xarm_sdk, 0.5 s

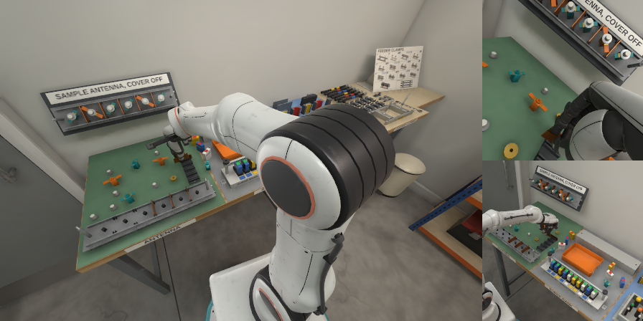R 620 202 91, 8 2 -100, 95 29 9, 0, tips 21 57 176, 34 76 178, 9 77 177, -14 58 83, -30 58 75. Base. Camera 18 131 611, 67 -23 -71, -32 -95 0
arm.set_servo_cartesian([619.7, 202.0, 90.7, 175.1, 0.2, 106.7])
arm.set_gripper_position(0)
arm.move_thumb(21.3, 56.8, 175.9)
arm.move_index(34.0, 76.3, 177.9)
arm.move_middle(8.8, 77.4, 177.3)
arm.move_ring(-13.7, 57.9, 83.1)
arm.move_little(-30.5, 57.8, 75.4)
base.move(0.0, 0.0, 0.0)

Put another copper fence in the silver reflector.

arm.set_servo_cartesian([558.2, 257.9, 94.6, 175.3, -1.5, 131.7])
arm.move_thumb(22.2, 64.9, 173.4)
arm.move_index(32.7, 72.0, 176.6)
arm.move_middle(9.1, 74.6, 176.0)
arm.move_ring(-14.7, 60.5, 79.9)
arm.move_little(-30.6, 59.5, 71.7)
base.move(-0.1, 0.2, 0.0)
